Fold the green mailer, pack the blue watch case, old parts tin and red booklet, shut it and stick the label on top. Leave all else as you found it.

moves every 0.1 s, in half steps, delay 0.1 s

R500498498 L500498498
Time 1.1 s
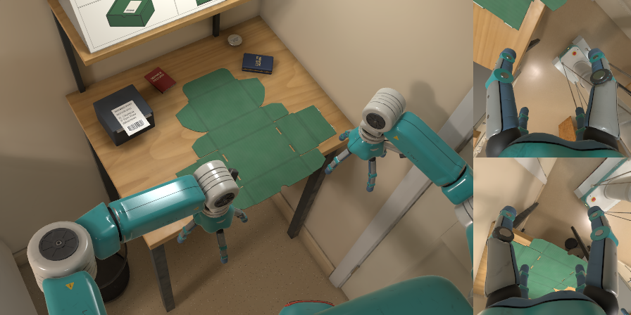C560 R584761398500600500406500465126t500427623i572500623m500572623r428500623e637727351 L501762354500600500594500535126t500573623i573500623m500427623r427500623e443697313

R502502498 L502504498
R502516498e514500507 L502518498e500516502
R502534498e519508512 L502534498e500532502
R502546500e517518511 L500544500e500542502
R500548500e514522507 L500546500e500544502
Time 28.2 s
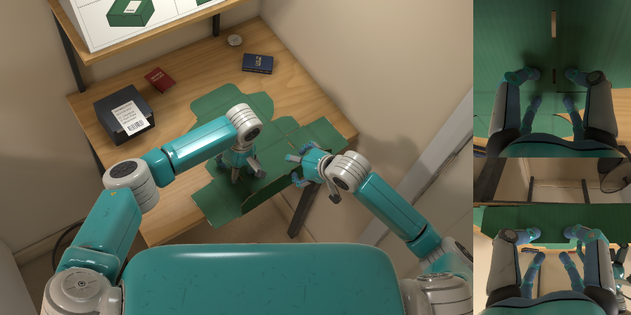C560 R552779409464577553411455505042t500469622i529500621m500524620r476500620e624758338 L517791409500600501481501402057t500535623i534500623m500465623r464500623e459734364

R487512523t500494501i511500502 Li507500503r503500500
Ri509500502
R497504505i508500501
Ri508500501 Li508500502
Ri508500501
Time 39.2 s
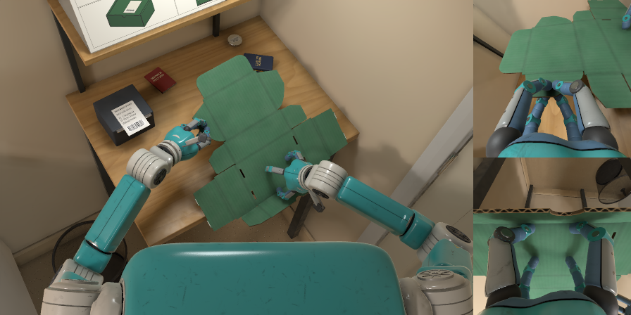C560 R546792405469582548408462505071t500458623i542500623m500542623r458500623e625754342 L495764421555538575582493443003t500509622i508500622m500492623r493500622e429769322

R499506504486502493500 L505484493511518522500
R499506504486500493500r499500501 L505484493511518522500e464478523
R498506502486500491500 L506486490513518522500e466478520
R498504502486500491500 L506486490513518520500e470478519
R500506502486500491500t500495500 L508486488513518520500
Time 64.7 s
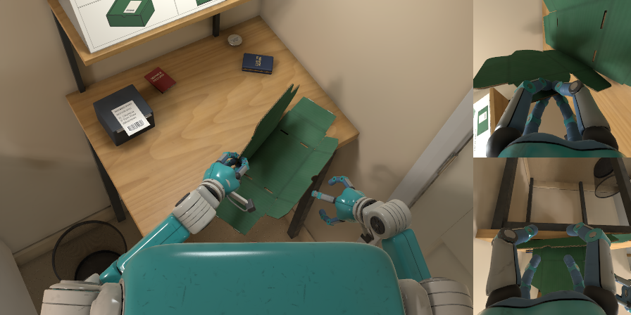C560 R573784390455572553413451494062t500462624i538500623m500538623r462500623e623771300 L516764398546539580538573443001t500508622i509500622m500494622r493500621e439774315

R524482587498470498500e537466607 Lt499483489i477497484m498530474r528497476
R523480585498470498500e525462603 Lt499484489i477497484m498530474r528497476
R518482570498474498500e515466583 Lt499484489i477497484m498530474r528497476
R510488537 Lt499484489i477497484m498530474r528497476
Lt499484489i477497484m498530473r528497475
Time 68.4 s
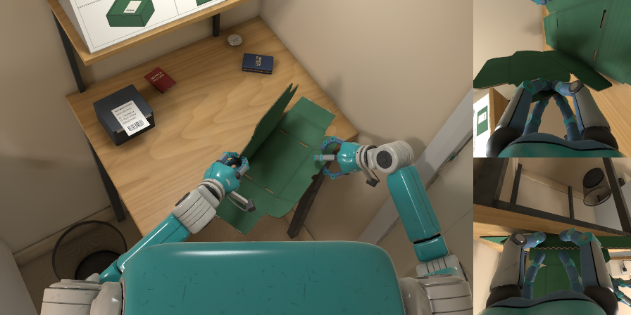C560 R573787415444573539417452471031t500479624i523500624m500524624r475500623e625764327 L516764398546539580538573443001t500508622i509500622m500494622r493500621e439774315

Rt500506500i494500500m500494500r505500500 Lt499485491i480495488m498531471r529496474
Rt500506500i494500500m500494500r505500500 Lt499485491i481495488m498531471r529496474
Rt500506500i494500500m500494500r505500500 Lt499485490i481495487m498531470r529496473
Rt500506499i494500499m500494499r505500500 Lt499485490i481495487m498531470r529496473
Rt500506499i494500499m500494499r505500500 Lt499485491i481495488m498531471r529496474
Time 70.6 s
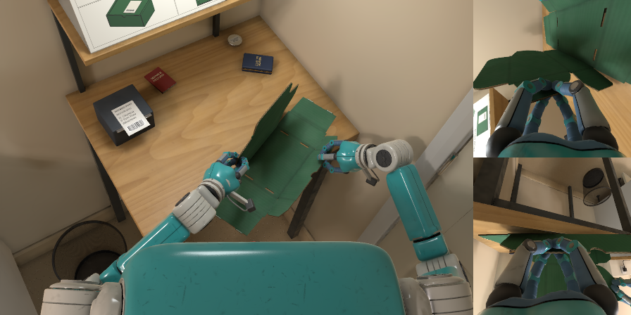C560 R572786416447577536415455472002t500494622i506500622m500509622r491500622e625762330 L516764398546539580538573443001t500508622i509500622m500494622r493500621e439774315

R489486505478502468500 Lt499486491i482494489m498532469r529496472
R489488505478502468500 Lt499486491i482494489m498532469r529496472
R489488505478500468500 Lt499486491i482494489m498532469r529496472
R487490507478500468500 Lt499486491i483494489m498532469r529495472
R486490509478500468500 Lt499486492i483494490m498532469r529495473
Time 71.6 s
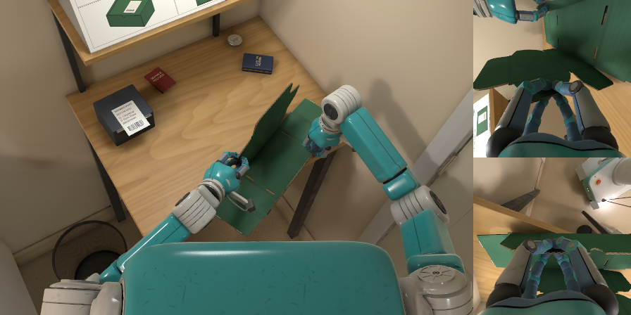C560 R566782420500600500402500482002t500494622i506500622m500509622r491500622e607743362 L516764398546539580538573443001t500508622i509500622m500494622r494500621e439774315

R480500513484500475500t500520486i474500480m500473479r526500480 Lt499486492i483494490m497532469r529495473
R480500513488500484500t500518488i476500482m500474481r525500482 Lt499486492i483494490m497532469r529495473
R480502513494500491500t500521485i473500478m500471477r528500478 Lt499486492i483494490m497532469r529495473
R484502510t500523483i469500474m500469474r530500475 Lt499486491i483494490m497532469r529495473
R491502504t500524482i469500473m500468472r531500473 Lt499486491i482494490m497532469r529495473
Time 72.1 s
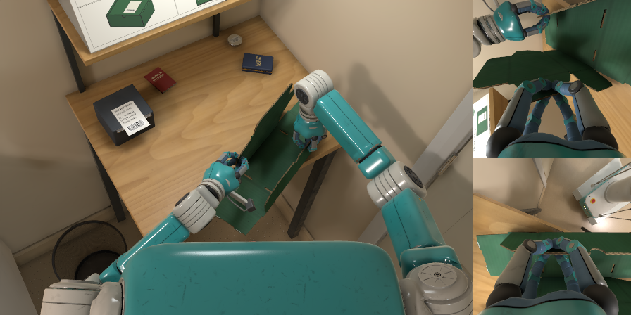C560 R561783423514599491402512482001t500494622i506500622m500509622r491500622e595736368 L516764398546539580538573443001t500508622i509500622m500494622r493500621e439774315

Lt499486491i482494490m497532469r529495473
Lt499486491i482494489m497532468r529495472
Lt499486491i482494489m497532468r529495472
Lt499492496i490497495m498520485r518498487
L500498498t500499500i499500500m500502499r502500499
L499498496t500501500i501500500m500499500r499500500
Lt500503500i503500500m500498500r498500500
L496498493t500504499i504500499m500497499r497500499
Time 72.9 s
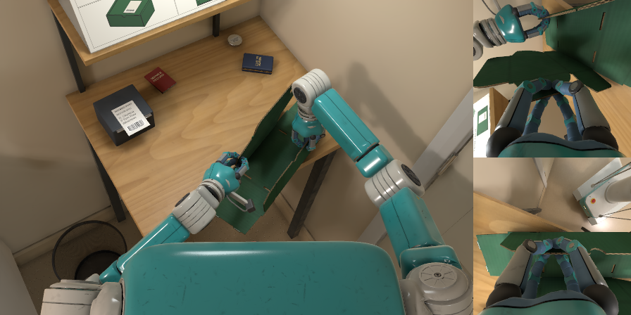C560 R561783423514599491402512482001t500494622i506500622m500509622r491500622e595736368 L516764398546539580538573443004t500510623i510500623m500492623r491500622e439774315

L493498487t500507500i508500500m500492500r493500500
L485496479t500516500i518500500m500481500r481500501
L475498463t500522501i523500501m500475501r475500502
L467500452498500500500t500520500i520500500m500478500r478500501
Rt500524481m501468471 L464502449497500503500i512500501
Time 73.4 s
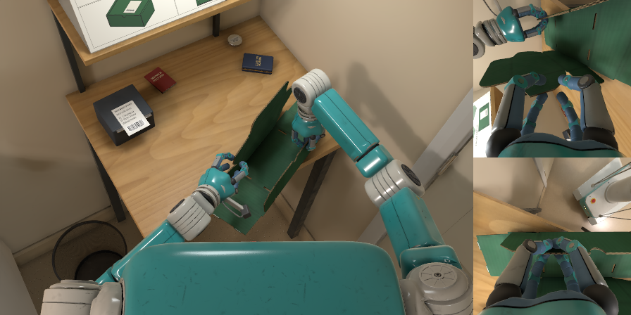C560 R561783423514599491402512482001t500494622i506500622m500509622r491500622e595736368 L512764392546539580538573442044t500530623i529500623m500472623r472500623e434775308

L468510460489500505500i506500500m500493500r494500500e470498476
L477522479477498509500e483494506
L483530496470498513500e496494528
L488534503468500513500r499500500
L491534506468500513500
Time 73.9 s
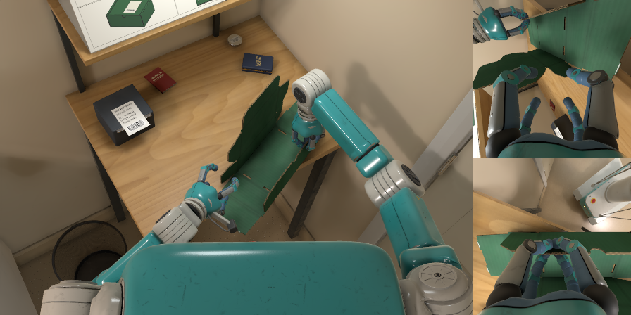C560 R561783423514599491402512482001t500494622i506500622m500509622r491500622e595736368 L505770385542556572533564431062t500538623i538500623m500462623r463500623e430774309

L492534508466500514500
L493534506468500513500
L491534506469500515500
L492534508469498515500
L492536508468498513500
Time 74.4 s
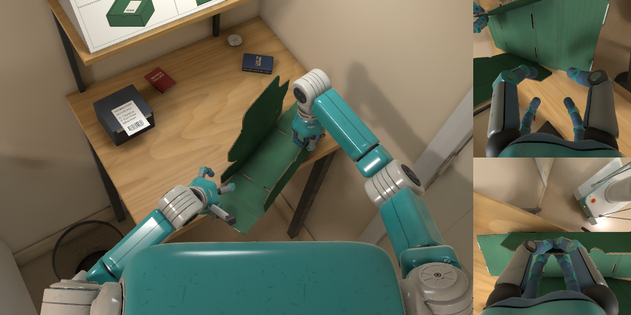C560 R561783423514599491402512482001t500494622i506500622m500509622r491500622e595736368 L502781386532580551525545414062t500538623i538500623m500462623r462500623e435772319

Ri469500474m501467471r531500474 L495528505474500510500
Rm501467470 L498512502485500506500
hold
hold
Le493498504
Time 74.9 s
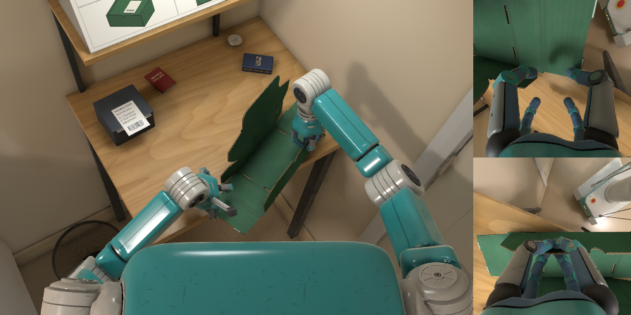C560 R561783423514599491402512482001t500494622i506500622m500509622r491500622e595736368 L501786387526589538523533408062t500538623i538500623m500462623r462500623e437771323

Le472486521
Rt501524481m501467470 Le452470540
Rt501524481m501467470 L500496500502502500500e444458550
Rt501524481m501467470 L502496500e446450553
Rt501524481m501467470 Le453446554
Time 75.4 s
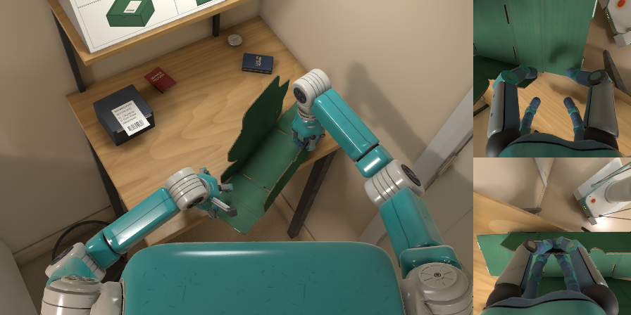C560 R561783423514599491402512482001t500494622i506500622m500509622r491500622e595736368 L501786387526588539523534409062t500538623i538500623m500462623r462500623e426762334

Rt501524481m501467470 Le459442552
Rt501524481m501467470 L507498511503500497500e476456540
Rt501524481m501467470 L519500530509500494500e499482521
Rt501524481m501467470 L533502527509500494500e521502512
Rt501524481m502467470 L545500508508500498500
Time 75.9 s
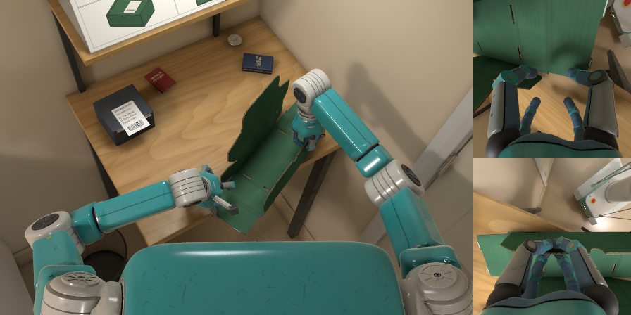C560 R561783423514599491402512482001t500494622i506500622m500509622r491500622e595736368 L504786391528586543524537410062t500538623i538500623m500462623r462500623e422754343

Rt501524481m502467470 L553496488505500505500
Rt501524481m502467470 L554494475503500512500
Rt501524481m502467470 L554496477496500519500e572490535
Rt501524481i470500475m502467470 L551498490488498527500e581472547
Rt501524481m502467470 L543500511482496529500
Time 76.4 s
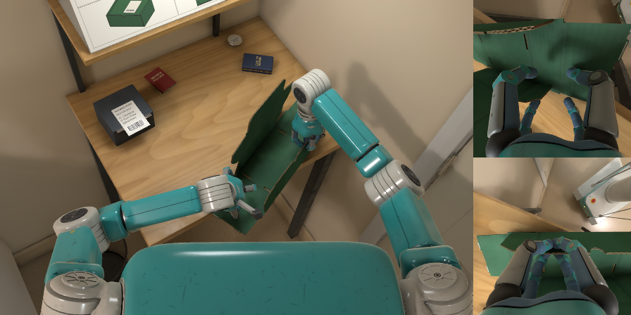C560 R561783423514599491402512482001t500494622i506500622m500509622r491500622e595736368 L517786388519588543520540410062t500538623i538500623m500462623r462500623e440753350

Rt501524481m502467470 L539502528477496526500
R498502498t501524481m502467470r531500475 L536504541474496520500
Rt501524481m502467470 L534506550473498514500
Rt501524480m502467469r530500475 L527504545478498511500
Rt501524480m502467469 L517502531487498507500
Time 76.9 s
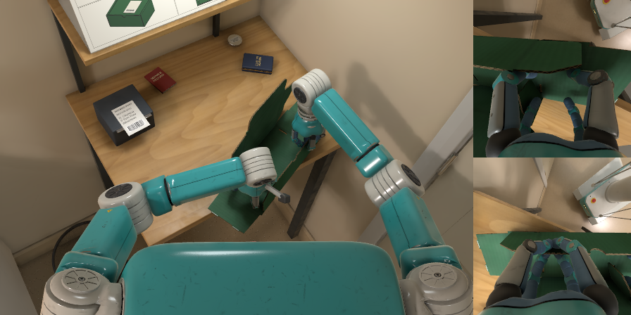C560 R561783423514599491402512482001t500494622i506500623m500509622r492500622e595736368 L527788398498598522517522404061t500538623i538500623m500463623r462500623e461743358

Rt501524480m502467469 L510500518495500503500m500498501
Rt501524481m502467469
Rt501524481m502467469
Rt501524481m502467469
Rt501524480m502467469
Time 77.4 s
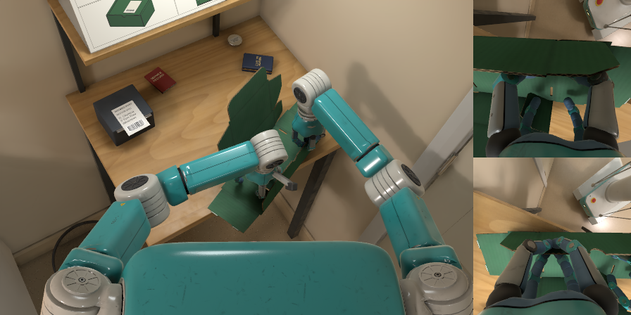C560 R561783423514599491402512482001t500494622i506500622m500509622r492500622e595736368 L528788400496598519517520403062t500538623i538500623m500462624r462500623e464741359

Rt501524480m502467469 Lm500499500
Rt501524481m502467469
Rt501524481m502467469
Rt501524480m502467468 Lm500499499
Rt501524480m502467468
Rt501524480m502467468
Rt501524480m502467468
Rt501524480m502467468
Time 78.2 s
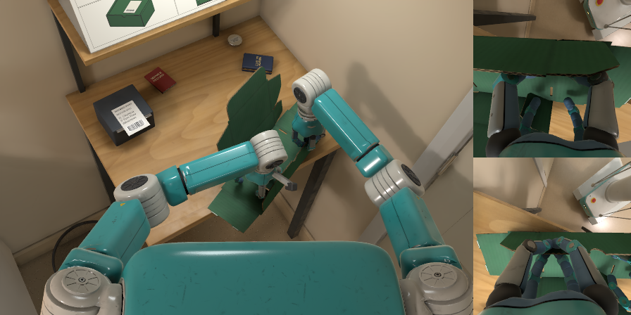C560 R561783423514599491402512482001t500494622i506500622m500509622r492500622e595736368 L528788400496598519517520403062t500538623i538500623m500462623r462500623e464741359

Rt501524480m502467468
Rt501524480m502467468
Rt501524480m502467468
Rt501524480m502467468
Rt501524480m502467468 Lm500498501
Rt501524480m502467468
Rt501524481m502467468r530500476
Rt501524481i470500476m502466468
Rt501524481m502466468
Rt501524481m503466468 Lm500500499
Rt501524481m503466468 Lm500501500
Rt501524480m503466468
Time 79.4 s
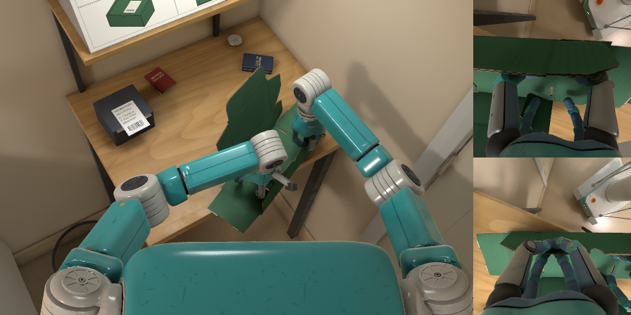C560 R561783423514599491402512482001t500494622i506500623m500509622r492500622e595736368 L528788400496598519517520403063t500538623i538500623m500462623r462500623e464741359

Rt501525480m503466468
Rt501524480m503466468
Rt501524480m503466467
Rt501524480m503466467r529500476 Lm500499500
Rt501524480m503466467
Rt501525480m503466467 L490494482505500497500
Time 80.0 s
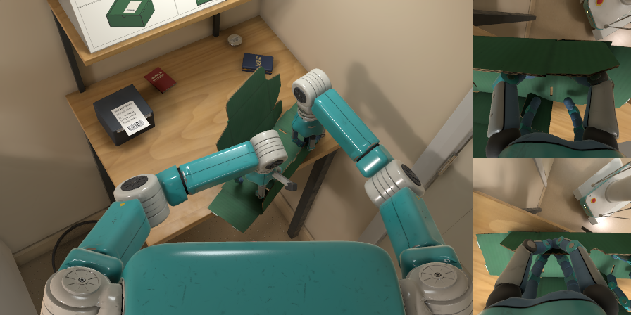C560 R561783423514599491402512482001t500494622i506500623m500509622r492500622e595736368 L528788400496598519517520403062t500538623i538500623m500462623r462500623e464741359

Rt501525480m503466467 L472490451516502488500
Rt501524480m503466467 L463490435525504482500
Rt501524480m503466467 L465488434529504481500e413542471
Rt501525480m503466467 L477488452520504487500
Rt501525480m503466467 L491494477509502494500
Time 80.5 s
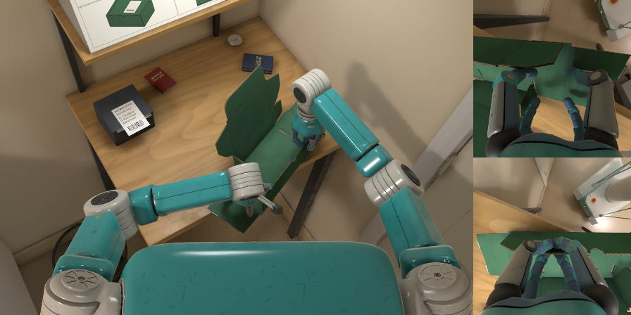C560 R561783423514599491402512482001t500494622i506500623m500509622r492500622e595736368 L521786386510592538517536408063t500538623i538500623m500462623r462500623e445751353

Rt501525480m503466467
Rt501525480m503466467r529500477
Rt501525480m503466467
R501502496503500503500t501525480m503466467 L495496477498502492500
R505502493504500507500t501525480i471500476m503466467 L484496440496504480500
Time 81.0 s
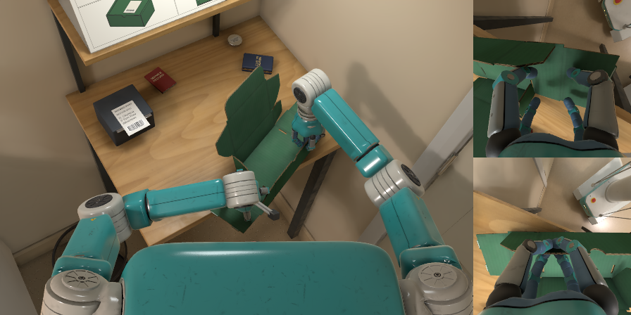C560 R561783423512599492402511482001t500494622i506500623m500509622r492500622e596736368 L520786383515592537518534408063t500538623i538500623m500462623r462500623e443752351

R508504492506500509500t501525480m503466467 L497498423495502479500
R508504490506502509500t501525480m503466467 L529498428494502485500
R508506492t502525480m503466467 L552498457496502493500
Rt502525480m503466467 L554500496
Rt502525480m503466467 L537502526
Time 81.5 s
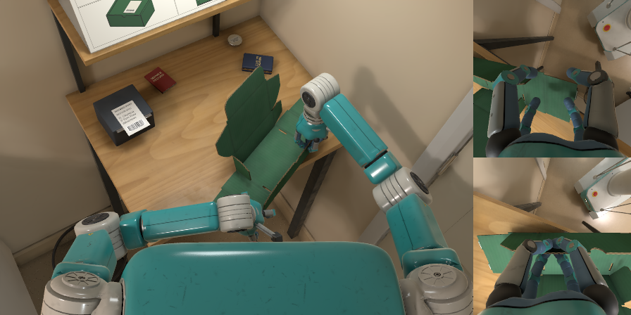C560 R562782422507600496402506484001t500494622i506500623m500509622r492500622e600739366 L528786371524591534520530407063t500538623i538500623m500462623r462500623e445758346

Rt502525480m503466467 L514502544498500502500e515482519
R505506495500500500500t502525479m503466466 L489500550495500503500e495478522
Rt502525479m503466466 L468500548491500506500
Rt502525479m503466466 L468502550484500510500
Rt502525479m503466466 L484504557479500515500
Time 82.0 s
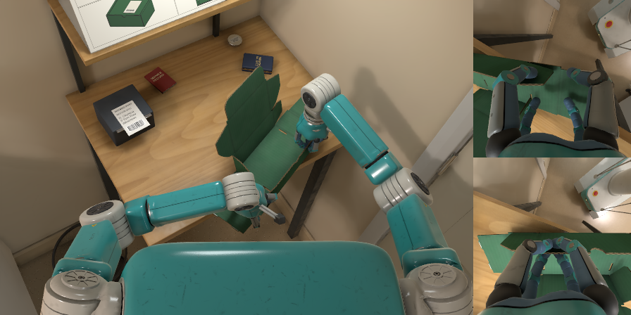C560 R562783422507600496402506484001t500494622i506500623m500509622r492500622e601739366 L525787384520594527519524405063t500538623i538500623m500462623r462500623e446753351

R503506497t502525480m503466467r528500478 L506504560479500515500
Rt502525480m503466467 L524504558483500514500
Rt502525480m503466466 L528504549486498511500i502500501
Rt500524481i467500470m500468473r531500472 L527504545491496506500i509500502
L512504526500494502500i514500502
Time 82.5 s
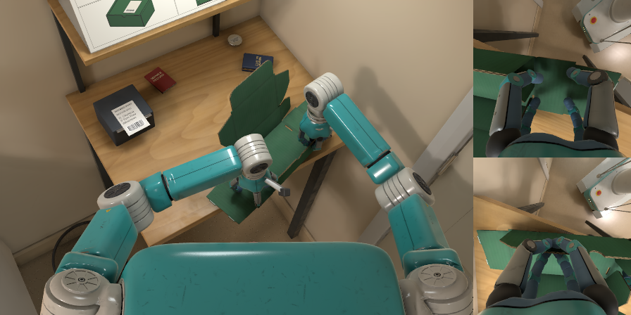C560 R565782424508600498401508486002t500493623i506500623m500508622r493500622e602739366 L528787395511599513514511402063t500538623i523500621m500462623r462500623e457745357

L491502498510492498500i521500502
L471498470515492493500i524500502
L456490442520494487500i523500500
L460490443516496490500
L481494470507496496500i498500499
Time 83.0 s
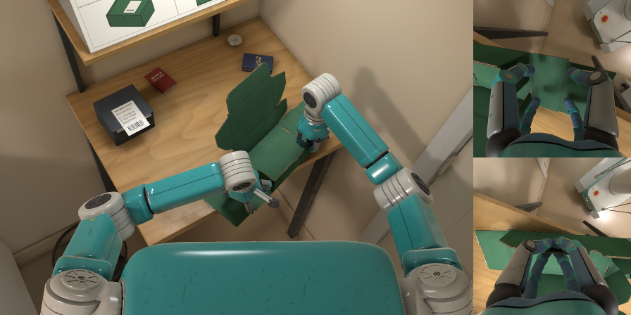C560 R563782422507600496401507484002t500493623i506500623m500509622r493500622e601739366 L521787387520594527518524405063t500538623i547500623m500462623r462500623e442753351

Li492500500
L502498500500500500500i491500500
hold
Li497500500
L494500485507500494500e482506492
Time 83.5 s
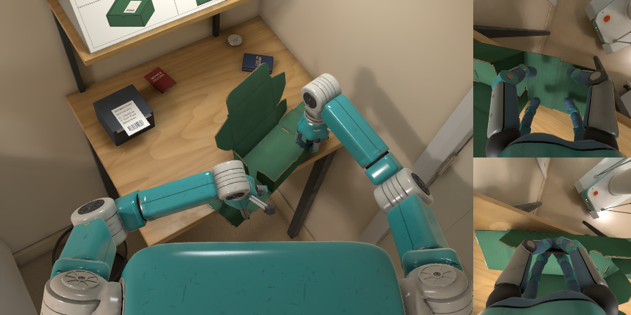C560 R563782422507600496401506484002t500493623i506500623m500509622r493500622e601739366 L521787386520594529519525405063t500538623i538500623m500462623r462500623e442753350

L487500462520498487500
R499504496 L481500445527498482500
R499500496 L480500441528498479500
R499498496498496500500 L480500441530498479500
R500498498498494500500 L480500441530498481500
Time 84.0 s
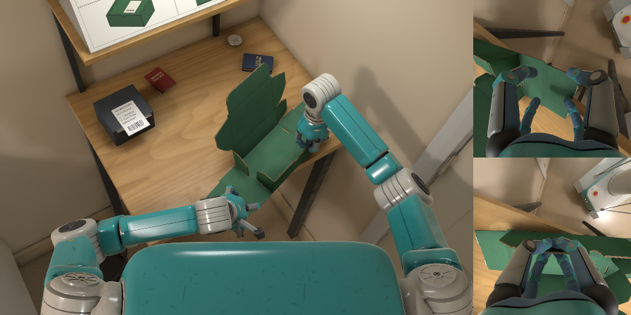C560 R563782422507600496402506483002t500493623i506500623m500509622r493500622e601739366 L516787373533581548526542413063t500538623i538500623m500462623r462500623e428761337

R500498498500492498500 L481502443530498481500e449524430
R502498498500492498500 L484506446530500479500
R502500498500492500500 L483514453530500479500
R500502498 L481526463530498481500
R500504498500496498500 L481536470530500481500
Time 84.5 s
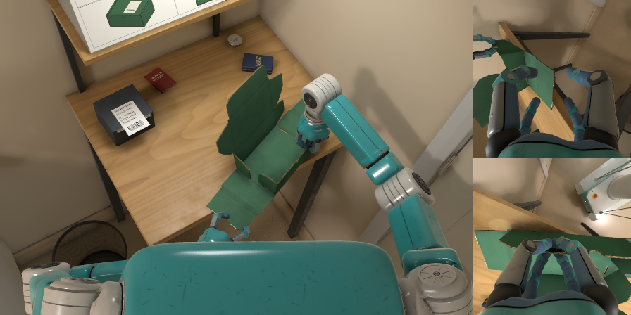C560 R563782422507600497403506478002t500493623i506500623m500509622r493500622e601739366 L512791361546557568536558427063t500538623i538500623m500462623r462500623e415767316

R500508498 L481542471530500481500e468506413
L487532478522502487500
L495514489511502493500
hold
hold
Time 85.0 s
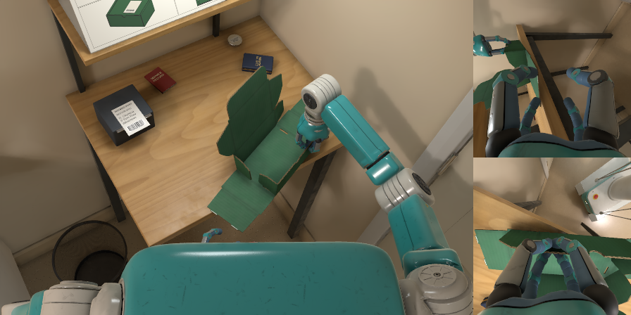C560 R563782422507600497403506477002t500493623i506500623m500509622r493500622e601739366 L509797357552541575542565436063t500538623i538500623m500462623r462500623e411768302

hold
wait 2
L500496502
hold
hold
L501504504
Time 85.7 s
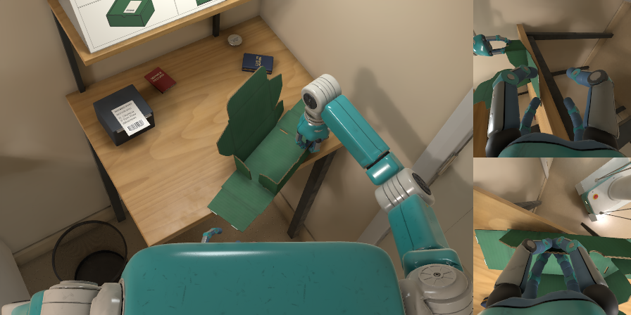C560 R563782422507600497403506477002t500493623i506500623m500509622r493500622e601739366 L509797357552541575542565436063t500538623i538500623m500462623r462500623e411768302

L500530516509502494500
L502554528516506490500
L512548536511508493500
L524520542505504497500e525508529
L525488539
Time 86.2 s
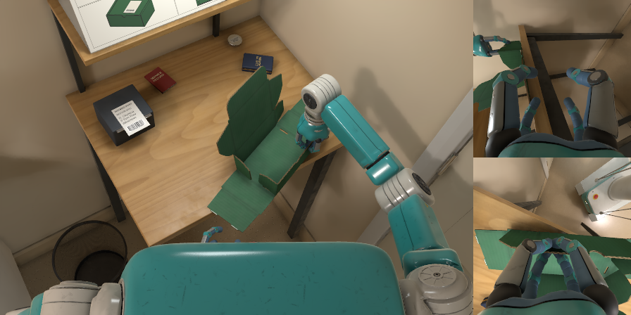C560 R563782422507600497403506477002t500493623i506500623m500509622r493500622e601739366 L511805364556532576544567440063t500538623i538500623m500462623r462500623e415770303

L518468527
L512452516
Rt500525481m500468471 L507444513m500500499
L507442513e493488534
L509442514e497488540
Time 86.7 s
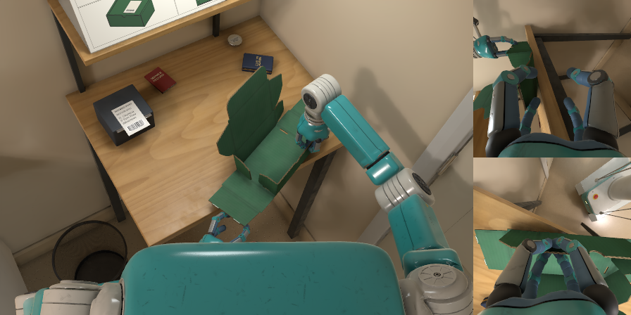C560 R563782422507600497403506477002t500493623i506500623m500509622r493500622e601739366 L515795370556531577544567441062t500538623i538500623m500463623r462500623e415768311

L513444520m500499500
L514448526
L506456537m500499501
L496464546500500498500
L484474549e485474540
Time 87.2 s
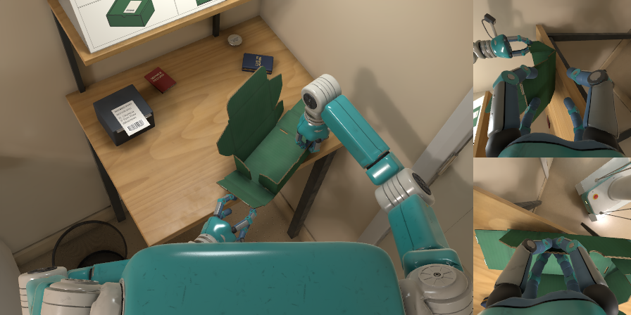C560 R563782422507600497403506477002t500493623i506500623m500509622r493500622e601739366 L517782377556531577543568440063t500538623i537500623m500462623r462500623e416765321

L476482548
L468488548
L466492547
L463494545
L467494542i501500501
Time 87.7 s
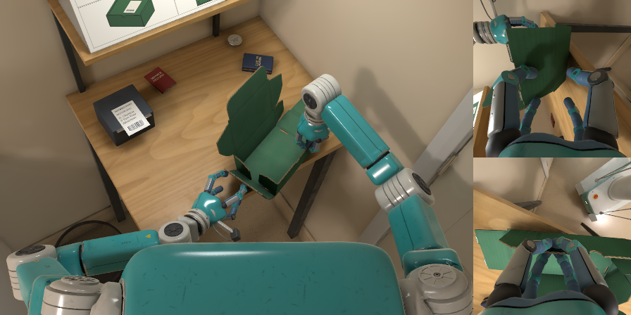C560 R563782422507600497403506477002t500493623i506500623m500509622r493500622e601739366 L510779389556531576544567440062t500538623i537500623m500462623r462500623e409757328

L480496527
L492498510e494490508
Li501500500
hold
hold
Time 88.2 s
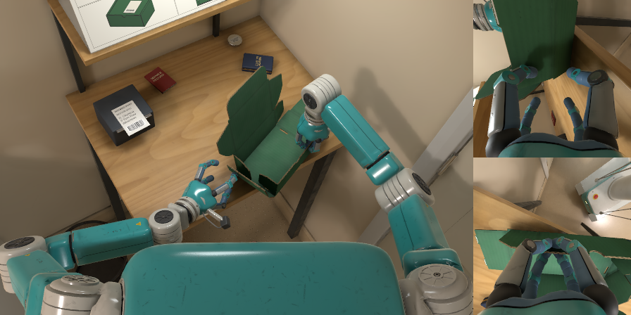C560 R563782422507600497403506477002t500493623i506500623m500509622r493500622e601739366 L506778394556531577544567440062t500538623i538500624m500462623r462500623e407755329

hold
L502500500
hold
hold
hold
L506496519
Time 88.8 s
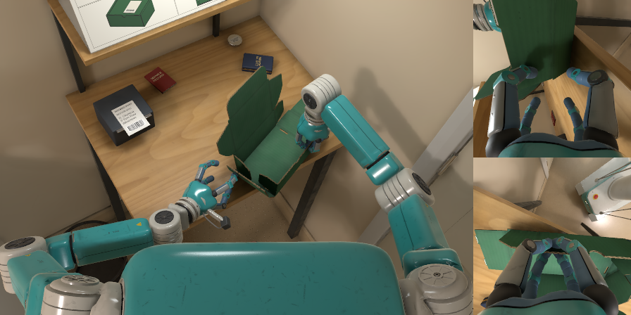C560 R563782422507600497403506477002t500493623i506500623m500509622r493500622e601739366 L506778394556531577544567440062t500538623i538500623m500462623r462500623e407755329

L514492536
L525494539
L533498529
L535502519
L532502513
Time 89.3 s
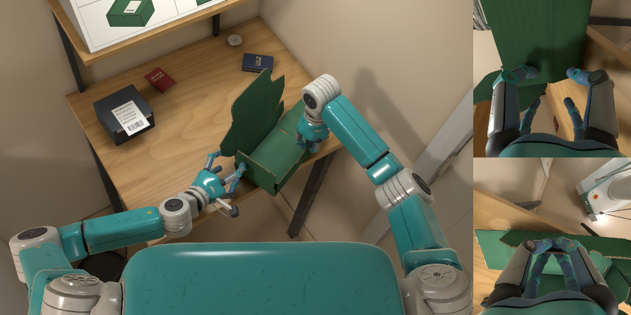C560 R563782422507600497403506477002t500493623i506500623m500509622r493500622e601739366 L513778402557531577544567440062t500538623i538500623m500462623r462500623e415756336

L528502508e526502517
L526502504
L515502505
L506500501
hold
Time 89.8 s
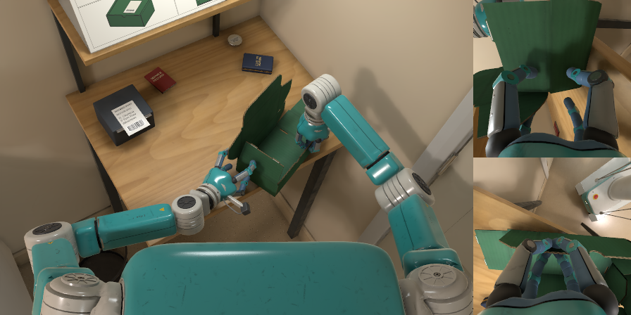C560 R563782422507600497403506477002t500493623i506500623m500509622r493500622e601739366 L518779403556531577544567441063t500538623i538500623m500461623r462500623e419756338

Lm500501499
L504500501
L509502502i501500500
L513506505
L512512506m500502500
L509516504
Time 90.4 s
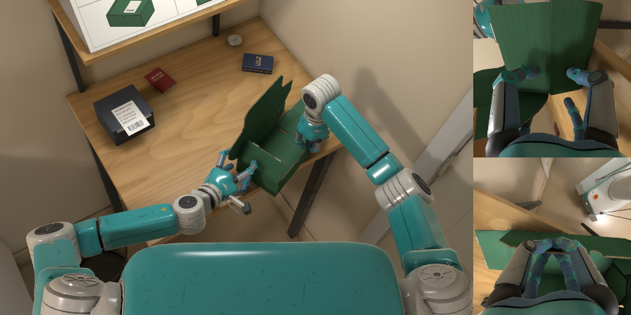C560 R563782422507600497403506477002t500493623i506500623m500509622r493500622e601739366 L519779404556530577545567441064t500538623i537500622m500461623r462500623e421757338

L507520503
L506520501m500504500
Li498500501
Li496500501m500505500
hold
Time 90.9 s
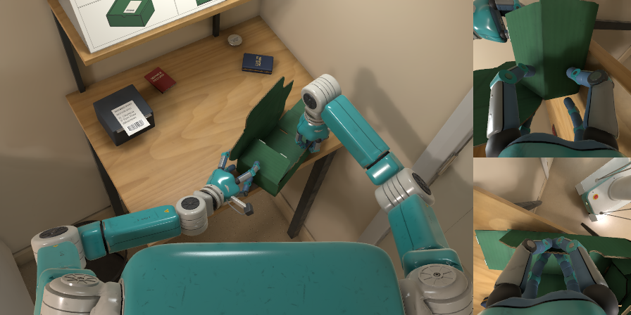C560 R563782422507600497403506477002t500493623i506500623m500509622r493500622e601739366 L520782404557530577545567441064t500538623i541500623m500460623r462500623e422759337

L502506500i495500500m500505500
Li494500500m500506500
L502508500
Li493500499
L502510498
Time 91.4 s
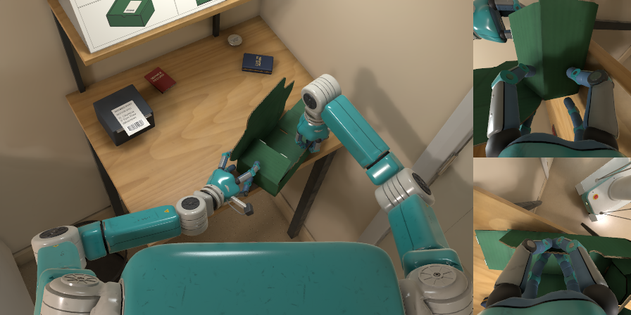C560 R563782422507600497403506477002t500493623i506500623m500509622r493500622e601739366 L520782405557530577545567441062t500538623i541500624m500463623r462500623e422759337

L502510498i492500499
L500510498i491500499
L500510498
Li490500498
Li489500498m500503499
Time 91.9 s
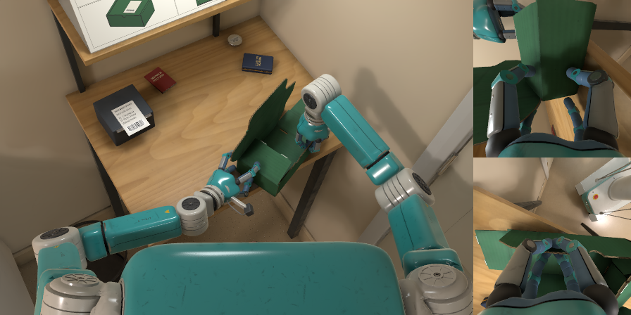C560 R563782422507600497403506477002t500493623i506500623m500509622r493500622e601739366 L520783405557530577545567441061t500538623i541500624m500463624r462500623e423759336

Lt500500501
Li488500498m500502499
Li487500498
L500508498499498504500
L499508496497488505500t500501500i486500497
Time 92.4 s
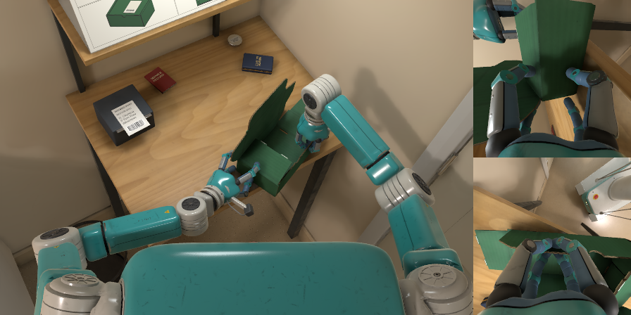C560 R563782422507600497403506477002t500493623i506500623m500509622r493500622e601739366 L520783404557530577545567441061t500537623i541500624m500462623r462500623e423759337

R501508496 L500506492497478505500
L500504490497472507500t500502500i486500497
L498504490495470505500i485500497
L498504490493468504500e543524482
L499506488492468502500t500499500e545522483
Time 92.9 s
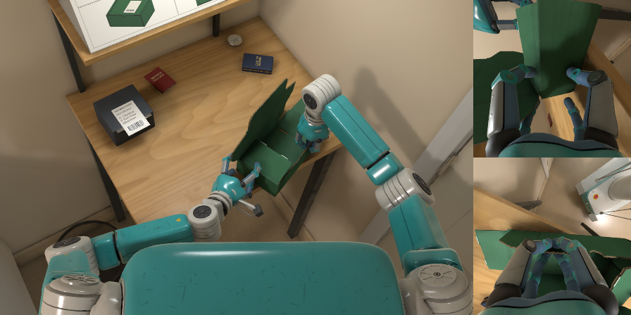C560 R563782422507600497403506477002t500493623i506500623m500509622r493500622e602739365 L520783403539534586555566449064t500539623i539500623m500461623r462500623e432765332

L502506489494470499500t500499500i486500498
L502508489491470498500i486500498m500505499
L502506489489470498500
L502506489488470501500i485500498
L502506489488470501500m500501500
